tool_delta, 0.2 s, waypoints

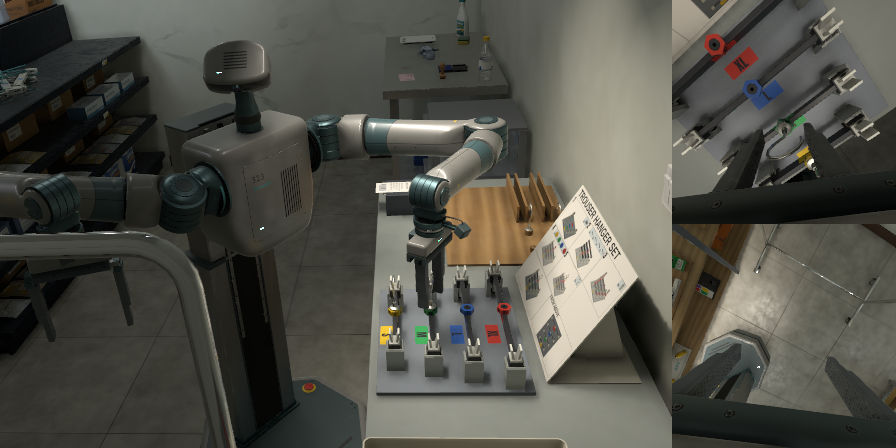R -508 691 978, 0 100 0, -97 0 -26, 128. L 151 850 1236, 0 100 0, -57 0 -82, 60. Base. Camera 974, -4 47 88, 100 8 0

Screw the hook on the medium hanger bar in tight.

R500500500501500500500 L500501500500500385466 B500500500
